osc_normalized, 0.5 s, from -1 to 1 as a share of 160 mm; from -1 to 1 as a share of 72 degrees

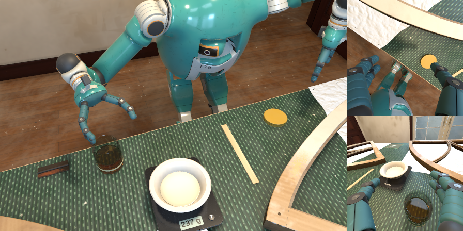R 477 -446 169, 87 37 -32, 38 -92 -4, 108, tips 0 -63 145, 12 61 147, -12 61 147. L 411 241 174, -1 0 -100, 64 -76 0, 110, tips 0 64 145, 12 -63 147, -12 -62 147. Camera 1010 -420 713, -68 19 -71, 27 96 -1

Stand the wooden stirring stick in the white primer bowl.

[0.181, 0.768, -0.023, -0.061, 0.375, -0.061, -0.18, 0.000, 0.071, 0.001, 0.000, -0.109, -0.038, 0.000, -0.109, -0.038, -0.081, 0.315, 0.115, 0.000, 0.000, 0.000, -0.75, 0.000, 0.000, 0.000, 0.000, 0.000, 0.000, 0.000, 0.000, 0.000]
